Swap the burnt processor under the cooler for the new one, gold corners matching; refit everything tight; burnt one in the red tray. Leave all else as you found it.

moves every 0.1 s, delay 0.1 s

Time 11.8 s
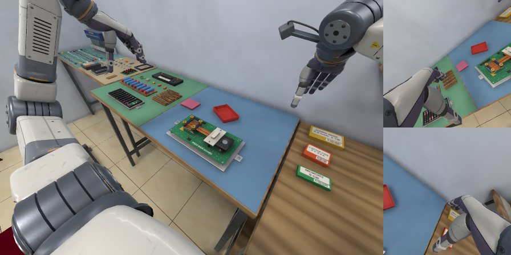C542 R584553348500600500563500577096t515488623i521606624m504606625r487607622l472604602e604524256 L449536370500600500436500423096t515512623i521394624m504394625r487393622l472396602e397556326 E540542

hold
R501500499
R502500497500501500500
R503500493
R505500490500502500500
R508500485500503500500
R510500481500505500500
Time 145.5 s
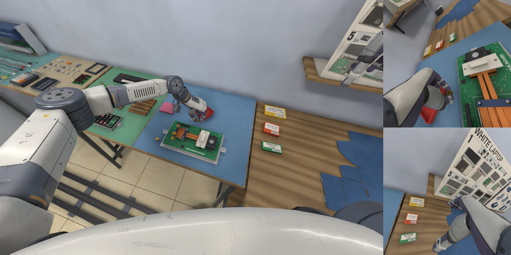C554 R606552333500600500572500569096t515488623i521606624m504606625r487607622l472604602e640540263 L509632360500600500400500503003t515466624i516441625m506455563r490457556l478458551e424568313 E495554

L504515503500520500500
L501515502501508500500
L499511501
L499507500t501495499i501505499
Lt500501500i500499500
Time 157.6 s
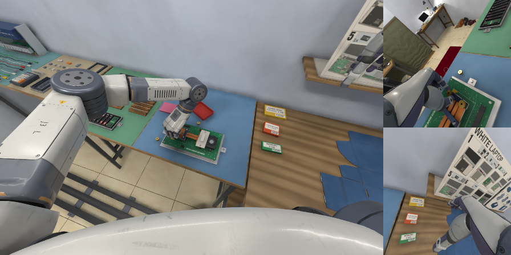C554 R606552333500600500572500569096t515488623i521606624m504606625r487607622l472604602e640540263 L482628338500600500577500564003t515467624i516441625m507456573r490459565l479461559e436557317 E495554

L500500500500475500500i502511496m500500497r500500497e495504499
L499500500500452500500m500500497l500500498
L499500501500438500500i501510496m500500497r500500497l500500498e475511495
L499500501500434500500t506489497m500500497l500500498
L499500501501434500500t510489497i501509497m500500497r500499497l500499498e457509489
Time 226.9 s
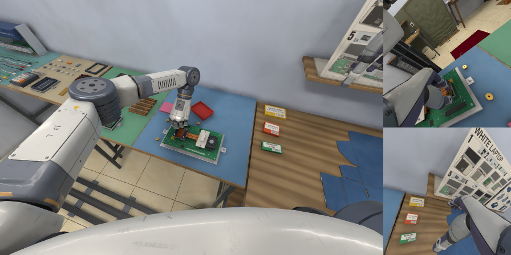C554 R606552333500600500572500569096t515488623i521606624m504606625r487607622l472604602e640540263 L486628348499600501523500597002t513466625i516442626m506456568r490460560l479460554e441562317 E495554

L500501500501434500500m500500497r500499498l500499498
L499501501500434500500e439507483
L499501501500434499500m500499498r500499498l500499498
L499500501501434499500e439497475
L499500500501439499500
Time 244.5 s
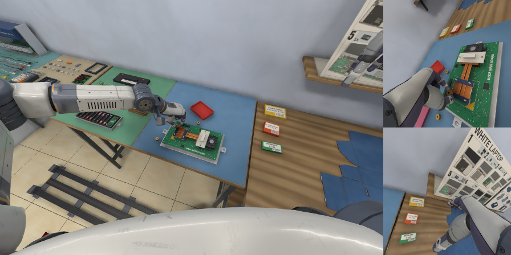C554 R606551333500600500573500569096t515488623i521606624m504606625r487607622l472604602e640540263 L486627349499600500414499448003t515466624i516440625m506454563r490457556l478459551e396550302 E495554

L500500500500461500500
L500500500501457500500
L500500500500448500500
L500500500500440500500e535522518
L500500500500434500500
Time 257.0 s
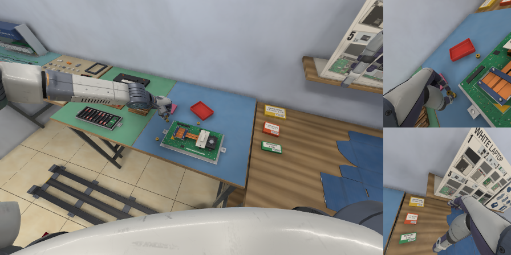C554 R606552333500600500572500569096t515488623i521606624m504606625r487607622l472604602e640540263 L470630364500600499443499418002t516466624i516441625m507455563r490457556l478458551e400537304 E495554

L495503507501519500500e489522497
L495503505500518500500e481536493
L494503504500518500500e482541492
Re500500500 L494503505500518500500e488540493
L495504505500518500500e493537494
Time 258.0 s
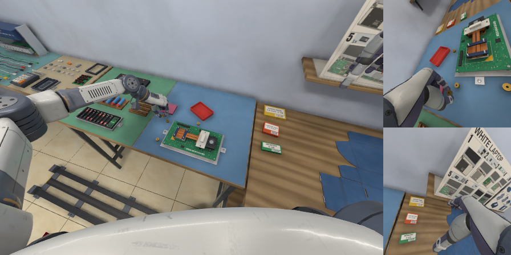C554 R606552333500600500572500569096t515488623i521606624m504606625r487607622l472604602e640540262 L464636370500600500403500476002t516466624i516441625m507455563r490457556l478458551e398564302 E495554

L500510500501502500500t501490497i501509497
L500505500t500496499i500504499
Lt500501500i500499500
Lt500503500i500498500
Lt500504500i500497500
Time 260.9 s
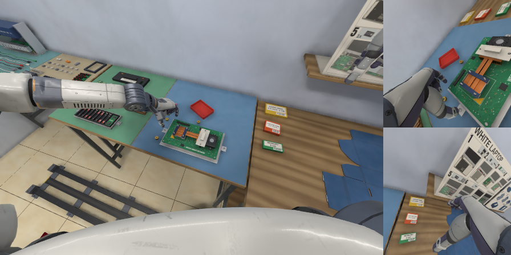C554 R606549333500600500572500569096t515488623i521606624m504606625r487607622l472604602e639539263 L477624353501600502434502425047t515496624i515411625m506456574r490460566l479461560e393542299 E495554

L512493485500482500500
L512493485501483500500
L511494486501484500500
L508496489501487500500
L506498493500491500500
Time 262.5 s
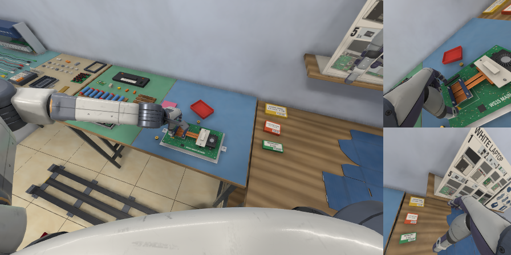C554 R606549333500600500572500569096t515488623i521606624m504606625r487607622l472604602e640539263 L484625343502600503465504406047t515496624i515411625m506456574r490460566l479461560e397552303 E495554

L500507501
hold
hold
hold
Lt500496500i500506500
hold
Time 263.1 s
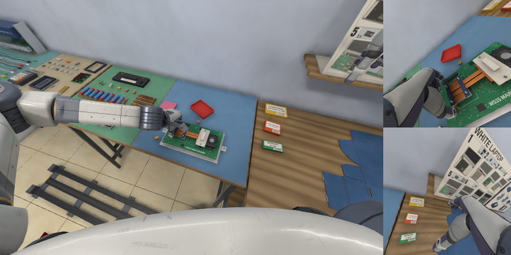C554 R606549333500600500572500569096t515488623i521606624m504606625r487607622l472604602e640539263 L484628344501600503464504407047t515496624i515412625m506456574r490460566l479461560e397554303 E495554

Lt500496500i500506500
Lt500496500i500506500
Lt500496500i500505500
Lt500496500i500505500
hold
Lt500490499i501511499m500500498r500500498l500500498
Lt501483498i502517497m500500497r500500497
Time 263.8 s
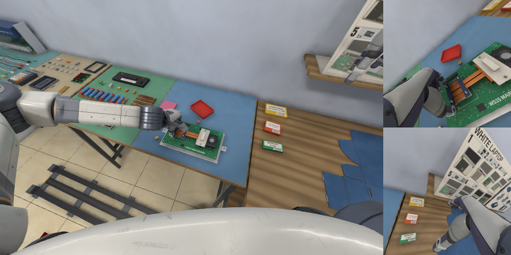C554 R606549333500600500572500569096t515488623i521606624m504606625r487607622l472604602e640539263 L484628344501600503464504407037t515490625i515420625m506456574r490460566l479461560e397554303 E495554

Lt501482498i502518497m500500497r500500497l501500497
Lt501480498i502519497m500500497r500500497
L500498500m500500497r500500497l501499498
L500497499m500500497r500500497l500500498
Lm500500497r500500497l500500498
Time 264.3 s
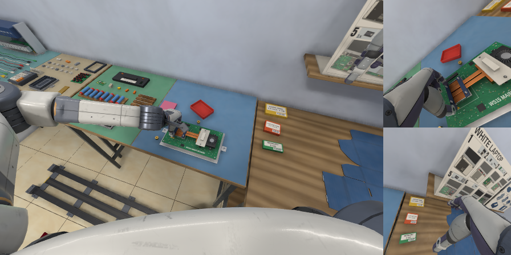C554 R606549333500600500572500569096t515488623i521606624m504606625r487607622l472604602e640539263 L484628344501600503464503407035t515489624i515422625m506456569r490460561l479460556e397554303 E495554

hold
Lm500500497r500499497l500499498
hold
L500499500
L500498500m500499498r499499499l500499498
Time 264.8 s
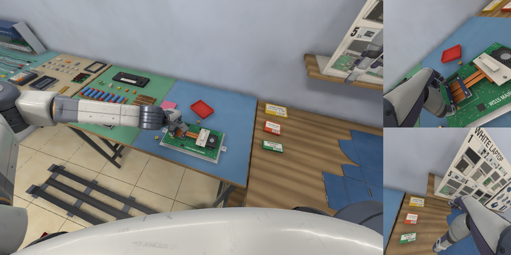C554 R606549333500600500572500569096t515488623i521606624m504606625r487607622l472604602e640539263 L484627343501600503464504407035t515489624i515421625m506456564r491459557l479460553e397553302 E495554

L500495500
L500492500
L500489500t502481498r500498499e499490500
L500490500
L500493500
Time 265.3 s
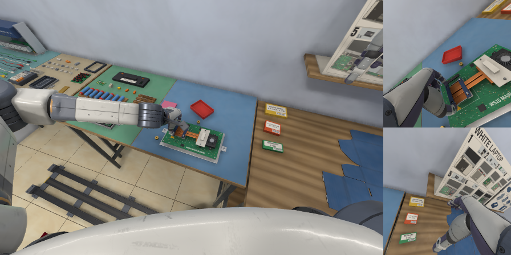C554 R606549333500600500572500569096t515488623i521606624m504606625r487607622l472604602e640539263 L484625343501600503464504407035t515489625i515422625m506455563r490458556l478459551e396551302 E495554

L500496500
hold
hold
hold
L498499507500503500500
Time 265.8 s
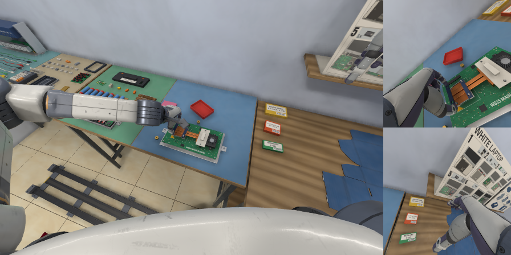C554 R606549333500600500572500569096t515488623i521606624m504606625r487607622l472604602e640539263 L484622343501600503464504407035t516489625i515422625m506455563r490457556l478459551e396550302 E495554

L494497517500507500500
L487498533500513500500
L483500545499518500500e498483498
L482501548500520500500
L484501545500519499500
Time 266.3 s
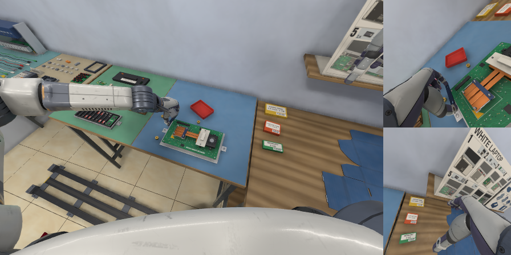C554 R606549333500600500572500569096t515488623i521606624m504606625r487607622l472604602e640539263 L480622355501600502450503413035t516489625i515422625m506455563r490457556l478459551e395546301 E495554

L485503541501517500500
L486502541501516500500e508512506
L487503539501516500500e505533506
L486504539500516500500e507545504
L485505539500517500500e516545507
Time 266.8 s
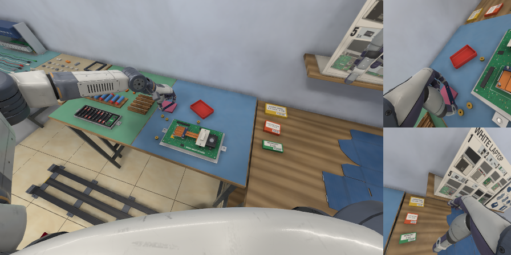C554 R605549333500600500572500569096t515488623i521606624m504606625r487607622l472604602e639539264 L473623376502600502427503431035t516489625i515422625m506455563r490457556l478459551e399548304 E495554

L484506541500518500500e530537514
L485510539501517500500e538528515
L489515531501513500500
L492520519501508501500
L495522508501504501500
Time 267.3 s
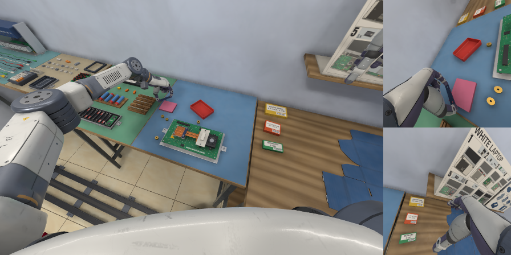C554 R606549333500600500572500569096t515488623i521606624m504606625r487607622l472604602e639539263 L466628395504600501411504455035t516489625i515422625m506455563r490457556l478459551e413565310 E495554

L497519503
L499514501
L500508501t500487499i501513499
L500504500t500497500i500503500
Lt500502500i500499500
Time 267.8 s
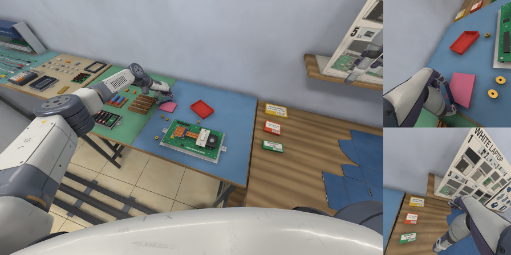C554 R606549333500600500572500569096t515488623i521606624m504606625r487607622l472604602e640539263 L465635396503600501410504457036t516489625i515421625m506455563r490457556l478459551e420570311 E495554

Lt500503500i500497500
L500501500t500506500i500492500m500500501r500501501l500500501
Lt500506500i501491500m500501505r500502504l500501503
Lt500502500i501494500m500502507r500501503l501503504
Lm500502508r500502506l501502505
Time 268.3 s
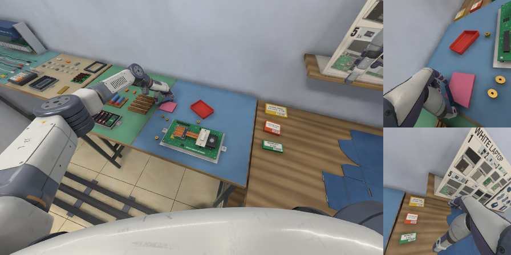C554 R606549333500600500572500569096t515488623i521606624m504606625r487607622l472604602e640539263 L465636396503600502410503457047t515496625i515412626m506456566r490458558l478459553e419571311 E495554

Lm500500506r500500504l500501503
Li499501500r500500504l500500502
Lm500499502r500500502l500500502
Lr500500502
Lm500500501l501500502
Lr500501501
L500497500r500501501
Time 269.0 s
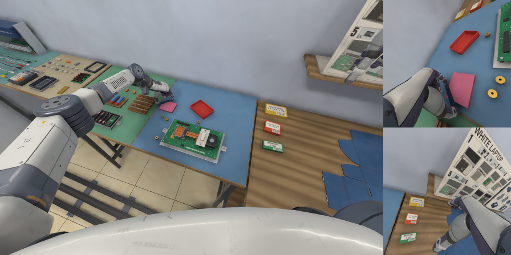C554 R606549333500600500572500569096t515488623i521606624m504606625r487607622l472604602e640539263 L465635396503600502410504457046t516495625i515412626m506456574r490459565l479461559e419571311 E495554

L500493500
L500484500
L501476499t499501500i500499500
L505473491500496500500
L510477480500492500500e466478490
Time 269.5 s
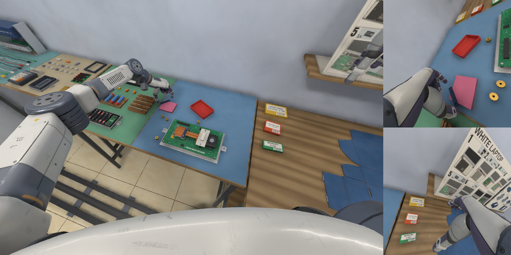C554 R606549333500600500572500569096t515488623i521606624m504606625r487607622l472604602e640539263 L465628396503600502410504456046t515496625i515412626m506456574r490460566l479461559e417568311 E495554

L517485467500487500500e460474485
L522490457500483500500e465468487
L525495452499482499500e474465489
L526496452499482498500e483469492
L525497454499483499500e487484493
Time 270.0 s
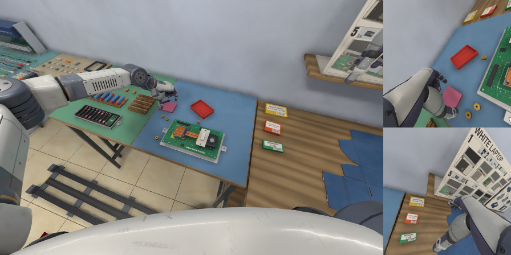C554 R606549333500600500572500569096t515488623i521606624m504606625r487607622l472604602e640539263 L474622378502600503424503435047t515496625i514411626m506456574r490460566l479461559e401554305 E495554

Re500500500 L526498452499482500500e490505493
L528497448499479500500e493516495
L530495445500477499500e503516501
L531494444500476499500e512512507
L527495453500480500500e518509511
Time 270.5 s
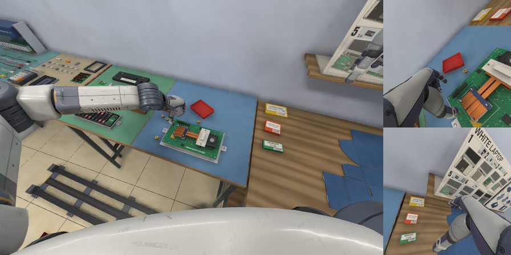C554 R606549333500600500572500569096t515488623i521606624m504606625r487607622l472604602e640539263 L488621352502600503450503414047t515496625i514411626m506456574r490460566l479461559e397554303 E495554

L520497465500485500500e516508510
L511499480500491500500e512504507
L504499492
hold
hold
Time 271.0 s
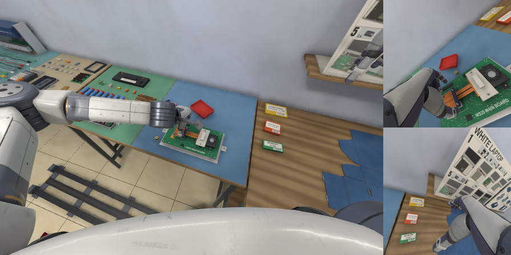C554 R606549333500600500572500569096t515488623i521606624m504606625r487607622l472604602e639539263 L495620340501600504467504406047t515496625i514411626m506456574r490460566l479461559e403557306 E495554

hold
L501503500
L500506500
L500511500
L499514500
L500516500
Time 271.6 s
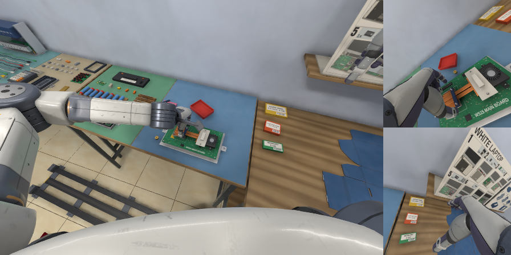C554 R606549333500600500572500569096t515488623i521606624m504606625r487607622l472604602e639539263 L495621340501600503466504406047t515496625i514411626m506456574r490460566l479461559e403558306 E495554

L500515500
L500512500
L500507500
L500503500
hold
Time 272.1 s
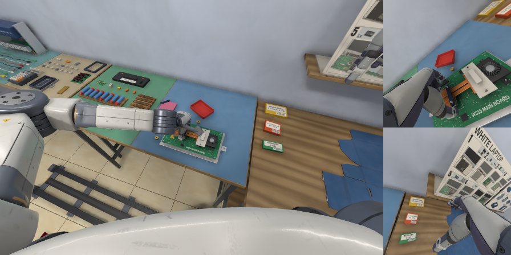C554 R606549333500600500572500569096t515488623i521606624m504606625r487607622l472604602e639539263 L495628340501600503466503406047t515496625i514411626m506456574r490460566l479461559e404563306 E495554

hold
Lt500496500i500504500
hold
Li500504500
Lt500497500i500504500
Lt500497500i500504500
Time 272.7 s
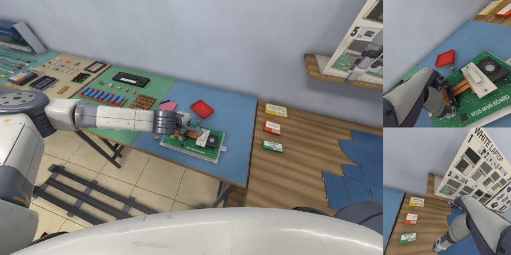C554 R606549333500600500572500569096t515488623i521606624m504606625r487607622l472604602e639539263 L495628340501600503466504406042t515493625i515415626m506456574r490460566l479461559e404563306 E495554

Lt500497500i500504500
Lt500497500i500505500
Lt500497500i500501500
Lt501495500i501506500m500500499
Lt501488499i502512499m500500497r500500497l500499498
Lt501482498i502518497
L500498500m500500497r500500497l501500497
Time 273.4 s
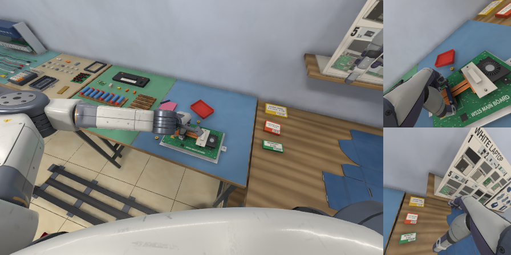C554 R606549333500600500572500569096t515488623i521606624m504606625r487607622l472604602e639539263 L495628340501600503466504406036t515489625i515420626m506456573r490460565l479461559e404563306 E495554

L500497500t501481497i502519496m500500497r500500497l501500498
L500497500t501480497m500500497l501500498
Li501518497m500500497r500500497l500500498
hold
Lt501481498m500500497r500499497l500500498
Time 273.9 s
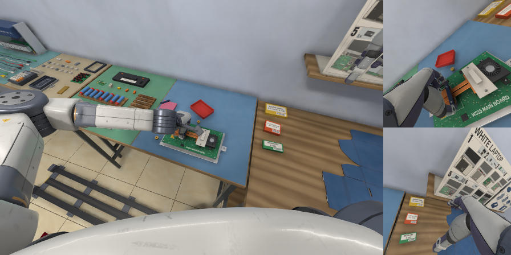C554 R606549333500600500572500569096t515488623i521606624m504606625r487607622l472604602e639539263 L495627340501600503466504406035t515489624i515421625m506456568r490460560l479460555e404562306 E495554

hold
L500499500m500500497l500499498
L500497500m500499498r499499498
L500493500
L500490500
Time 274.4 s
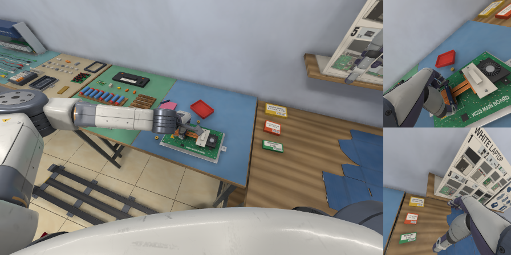C554 R606549333500600500572500569096t515488623i521606624m504606625r487607622l472604602e639539263 L495627340501600503466504406035t515489624i514421625m506456564r490459557l479460552e404562306 E495554

L500489500m500500499r500498499l500499499
L500492500
L500495500
hold
hold
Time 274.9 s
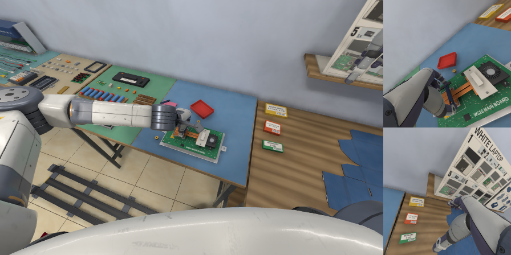C554 R606549333500600500572500569096t515488623i521606624m504606625r487607622l472604602e639539264 L495623340501600503466504406035t515489624i514421625m506455563r490457556l478459551e403560306 E495554

hold
L498498504500502500500e499492500
L496495509500505500500e495490498
L489494523500512501500e488488494
L482497534499519501500e484487491
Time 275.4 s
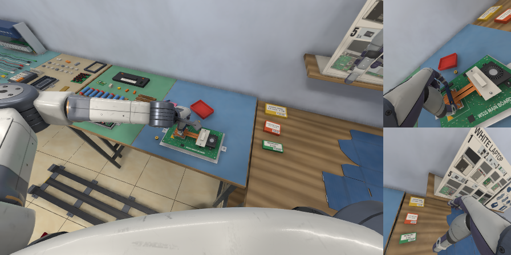C554 R606549333500600500573500569096t515488623i521606624m504606625r487607622l472604602e639539263 L494622342501600503462503407035t515489624i514421625m506455563r490457556l478459551e402558306 E495554

L478501544499524500500e484485491
L477505546500525499500e492480496
L478508545500525499500
L480509542501522500500
L482511539501521500500
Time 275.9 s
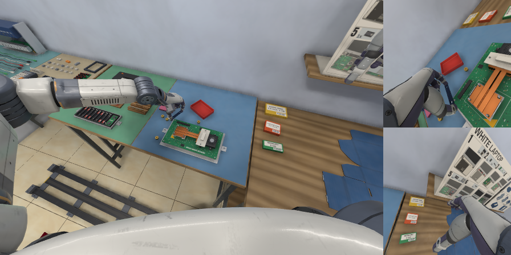C554 R606549333500600500572500569096t515488623i521606624m504606625r487607622l472604602e640539263 L484623361502600501432502427035t515489624i514421625m506455563r490457556l478459551e398550304 E495554

L482513537501520500500
L482516536500520500500
L484519529500517500500
L491520517501512500500
L496517507
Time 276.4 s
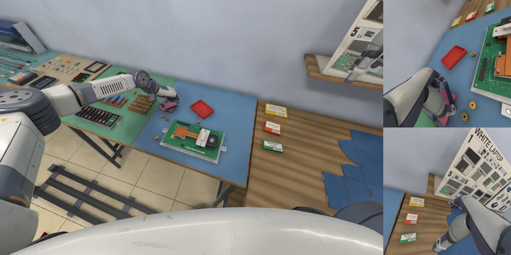C554 R606549333500600500572500569096t515488623i521606624m504606625r487607622l472604602e640539263 L475631380503600501411503454035t515489624i514421625m506455563r490457556l478459551e404562306 E495554

L499512502501502500500
L500506501
hold
L500501500
Lt500480497i503519497
hold
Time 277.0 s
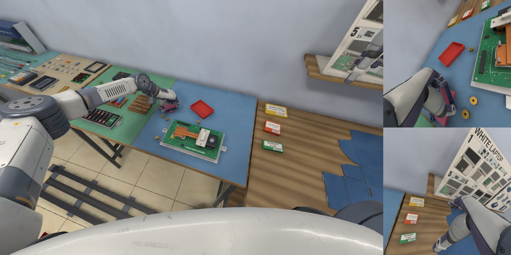C554 R606549333500600500572500569096t515488623i521606624m504606625r487607622l472604602e640539263 L475635381503600502410503457035t515489624i514421625m506455563r490457556l478459551e407567307 E495554

Lt500484498i502515498
Lt501494500i500506500
Lt501501500i499499500
Lt501503500i499497500
Lt500505500i499496500
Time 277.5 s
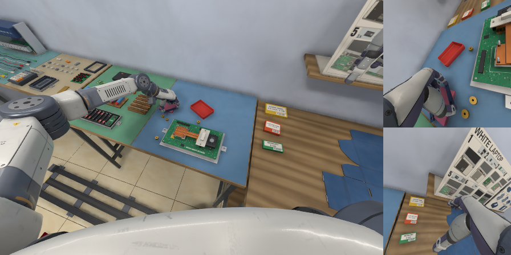C554 R606549333500600500572500569096t515488623i521606624m504606625r487607622l472604602e640539263 L474635381503600502410503457036t514489624i515420626m506455563r490457556l478459551e406567307 E495554

Lt500507500i500492500m500501505r500501502l501502502
Lt500504500m500502507r500502506l501502505
Lt500501500i500497500m500501508r500502504l500501504
Lm500500506r500503504l500501503
L500497500t500499500m500499504r500502504l500500502
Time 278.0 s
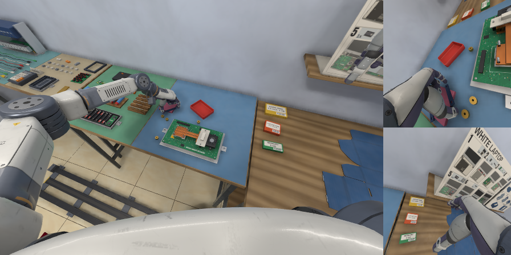C554 R606549333500600500572500569096t515488623i521606624m504606625r487607622l472604602e640539263 L474635381503600502410503457046t515496624i515412626m506457570r490459560l479461555e406567307 E495554

L500494500
L500489500m500500501l501500502
L500486500m500500501r500499502
L500486501l500500502
L500490500
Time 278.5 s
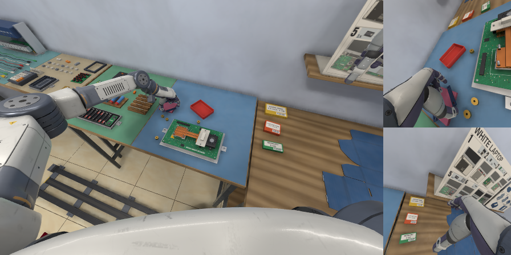C554 R606549333500600500572500569096t515488623i521606624m504606625r487607622l472604602e640539263 L475631381503600502410503457046t515495624i514412626m506456574r490461565l479461558e406565307 E495554

L500495500
hold
L500499500
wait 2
Li500499500
Lt500503500i500495500
Lt500509500i500489500
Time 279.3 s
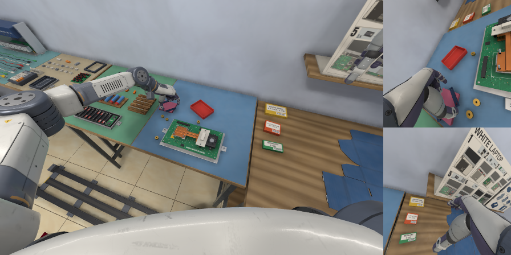C554 R606549333500600500572500569096t515488623i521606624m504606625r487607622l472604602e639539263 L475629381503600502410503457046t515495624i514411626m506456574r490460566l478461559e405564307 E495554

Lt500514499i501486498
Lt500513499i501489498
Lt500508499
hold
hold
hold
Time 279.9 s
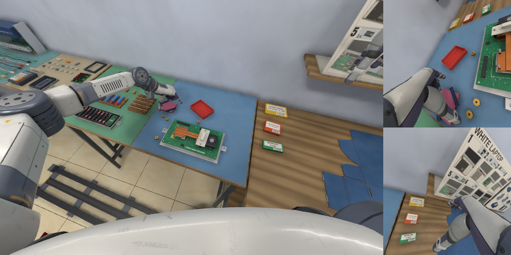C554 R606549333500600500572500569096t515488623i521606624m504606625r487607622l472604602e640539263 L475629381503600502410503457071t515512623i515394624m506456574r490460566l478461559e405564307 E495554

L503500498500501500500t500485501i500510501
L507499494499503500500t500484501i500511502
L513498488499507500500t500487498i500513499
L518498484500510500500t500491492i500513490
L521498481500511501500t501489484i500513485
L523497479500512501500t501490492i500506496
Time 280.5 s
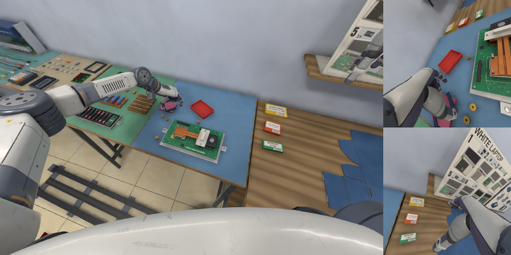C554 R606549333500600500572500569096t515488623i521606624m504606625r487607622l472604602e640539263 L479628377503600501407503465043t515493621i515413622m506456574r490460566l478461559e406564307 E495554

L523496479500512500500t499494498i500505499m500500498r500500499l501500499e506496504
L524497479500512500500t500499495i501502493m500500501r500500501l501500501
L523497479500512500500t500498496i501502497m500500499r499500500l501500500
L523497479499512501500t500494497i500504500m500500497r500500498l500500498
L523497479499512501500t499501500i499500498m500500501r500499500l499500500
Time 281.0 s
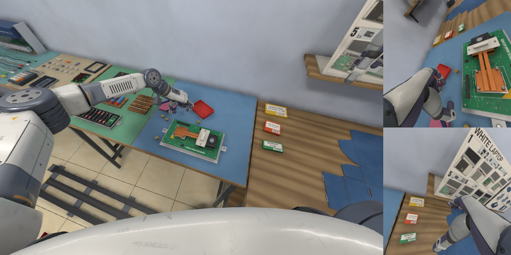C554 R606549333500600500572500569096t515488623i521606624m504606625r487607622l472604602e640539263 L490627367502600501401502484029t516483609i516422610m506456574r490460566l479461559e409563309 E495554

L524497479499512500500t500499500i501504496m500501500r500500499l500500499
L523497479500512500500t500503499i500496500m500500502r500500501l500500501
L523497479500513500500t501497498i500501501m500500499r500500499l501500499
L523496480500513501500t500503498i499497498m500500501r500500501l500500501e513497505
L524497479500512501500i500499497m500500501e515497506
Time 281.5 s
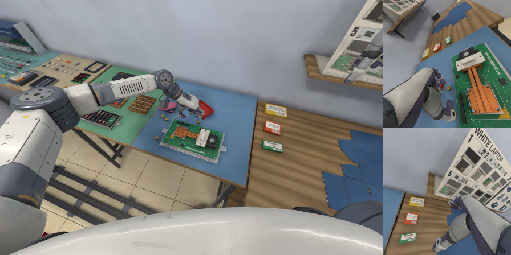C554 R606549333500600500572500569096t515488623i521606624m504606625r487607622l472604602e640539263 L502625356501600500400501505027t516482608i516423611m506457573r490460565l479461558e414564311 E495554

L523496479500512500500i500498498e515497506
L523497479500512500500t500501500
L522497480500512500500
L521498481500511501500
L516498486499508501500
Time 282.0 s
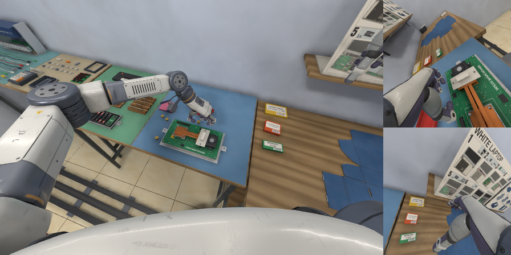C554 R606549333500600500572500569096t515488623i521606624m504606625r487607622l472604602e640539263 L513623346500600500403500526030t516485607i516422608m506457574r490460566l478461559e422563314 E495554

L511498491500505500500
L505499496
hold
hold
hold
